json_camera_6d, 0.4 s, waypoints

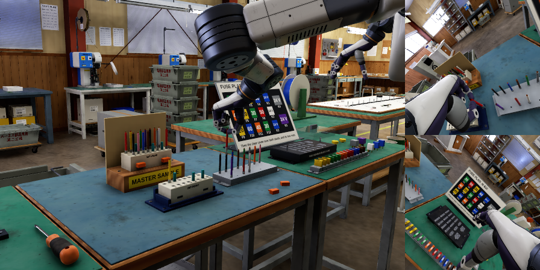R 546 -219 1364, -2 98 20, -80 -13 58, 96, tips 15 -12 123, 21 106 124, 4 106 125, -13 107 122, -28 104 102. L 68 1 1064, -9 97 24, 83 21 -52, 0, tips 17 -38 106, 19 -54 108, 7 -44 63, -10 -41 57, -22 -41 52. Base. Camera 372, 2 -98 -20
{"right": {"position": [0.546, -0.219, 1.364], "rotation": [-0.595, 0.151, -0.789, -0.804, -0.135, 0.580], "gripper": 0.096, "thumb": [0.015, -0.012, 0.123], "index": [0.021, 0.106, 0.124], "middle": [0.004, 0.106, 0.125], "ring": [-0.013, 0.107, 0.122], "little": [-0.028, 0.104, 0.102]}, "left": {"position": [0.068, 0.001, 1.064], "rotation": [0.556, -0.155, 0.817, 0.826, 0.210, -0.523], "gripper": 0.000, "thumb": [0.017, -0.038, 0.106], "index": [0.019, -0.054, 0.108], "middle": [0.007, -0.044, 0.063], "ring": [-0.010, -0.041, 0.057], "little": [-0.022, -0.041, 0.052]}, "base": [0.000, 0.000, 0.000]}

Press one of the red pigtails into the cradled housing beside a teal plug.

{"right": {"position": [0.546, -0.220, 1.363], "rotation": [-0.595, 0.153, -0.789, -0.804, -0.134, 0.580], "gripper": 0.096, "thumb": [0.015, -0.012, 0.123], "index": [0.021, 0.106, 0.124], "middle": [0.004, 0.106, 0.125], "ring": [-0.013, 0.107, 0.122], "little": [-0.028, 0.104, 0.102]}, "left": {"position": [0.013, 0.031, 1.005], "rotation": [0.557, -0.156, 0.816, 0.826, 0.209, -0.524], "gripper": 0.000, "thumb": [0.018, -0.044, 0.103], "index": [0.020, -0.048, 0.105], "middle": [0.007, -0.044, 0.063], "ring": [-0.010, -0.044, 0.055], "little": [-0.021, -0.042, 0.051]}, "base": [0.000, 0.000, 0.000]}
